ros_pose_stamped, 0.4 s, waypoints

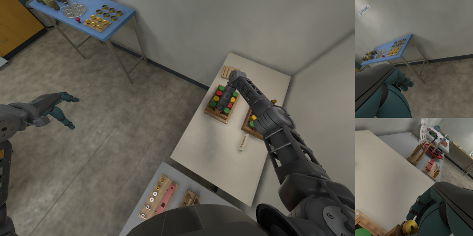R 512 -380 957, 1 2 -100, -79 61 0, 22, tips 14 26 125, 24 63 126, 6 62 126, -10 41 66. L 461 363 1290, 0 0 -100, -100 0 0, 96, tips 15 12 123, 21 -106 124, 4 -106 125, -13 -107 122. Base. Camera 213 -10 1722, 33 -6 -94, -18 -98 0
right_pose: {position: {x: 0.5119, y: -0.3797, z: 0.9575}, orientation: {x: -0.443, y: 0.896, z: 0.006, w: 0.008}}
right_gripper: {position: 0.0219}
right_thumb: {thumb_x: 0.0145, thumb_y: 0.0257, thumb_z: 0.1249}
right_index: {index_x: 0.0240, index_y: 0.0629, index_z: 0.1260}
right_middle: {middle_x: 0.0058, middle_y: 0.0623, middle_z: 0.1260}
right_ring: {ring_x: -0.0100, ring_y: 0.0407, ring_z: 0.0663}
left_pose: {position: {x: 0.4609, y: 0.3632, z: 1.2900}, orientation: {x: 0.707, y: -0.707, z: 0.000, w: 0.000}}
left_gripper: {position: 0.0960}
left_thumb: {thumb_x: 0.0151, thumb_y: 0.0120, thumb_z: 0.1231}
left_index: {index_x: 0.0211, index_y: -0.1057, index_z: 0.1242}
left_middle: {middle_x: 0.0040, middle_y: -0.1062, middle_z: 0.1253}
left_ring: {ring_x: -0.0125, ring_y: -0.1069, ring_z: 0.1215}
base: {forward: 0.0000, left: 0.0000, turn_left: 0.000}

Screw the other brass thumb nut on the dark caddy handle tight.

right_pose: {position: {x: 0.5114, y: -0.3796, z: 0.9572}, orientation: {x: -0.288, y: 0.958, z: 0.007, w: 0.005}}
right_gripper: {position: 0.0047}
right_thumb: {thumb_x: 0.0167, thumb_y: 0.0456, thumb_z: 0.1190}
right_index: {index_x: 0.0226, index_y: 0.0543, index_z: 0.1232}
right_middle: {middle_x: 0.0059, middle_y: 0.0547, middle_z: 0.1223}
right_ring: {ring_x: -0.0100, ring_y: 0.0407, ring_z: 0.0633}
left_pose: {position: {x: 0.4607, y: 0.3633, z: 1.2900}, orientation: {x: 0.707, y: -0.707, z: 0.000, w: 0.000}}
base: {forward: -0.0003, left: 0.0002, turn_left: 0.000}
